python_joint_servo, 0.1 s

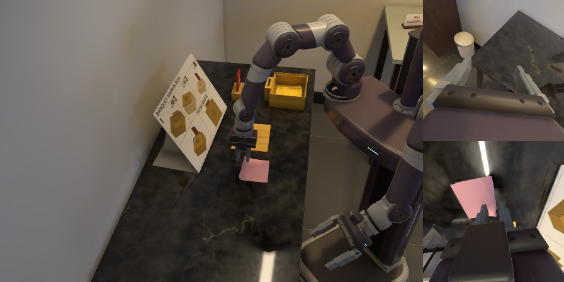R joints 13 29 46 85 -1 19 -63, 419 -275 64, 2 -1 -100, 77 -64 2, 27. L joints 24 -5 83 83 127 43 22, 484 242 173, 80 -25 -55, -26 -96 6, 94. Torso joints 801. Base. Camera 1051 730 1226, -33 -66 -67, -87 49 -5
right.servo_j([0.233, 0.501, 0.811, 1.481, -0.012, 0.328, -1.096])
right.gripper.move(0.027)
left.servo_j([0.414, -0.096, 1.456, 1.452, 2.222, 0.757, 0.385])
left.gripper.move(0.094)
torso.move(0.801)
base.move(0.000, 0.000, 0.000)

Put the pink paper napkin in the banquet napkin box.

right.servo_j([0.232, 0.494, 0.806, 1.484, -0.012, 0.340, -1.096])
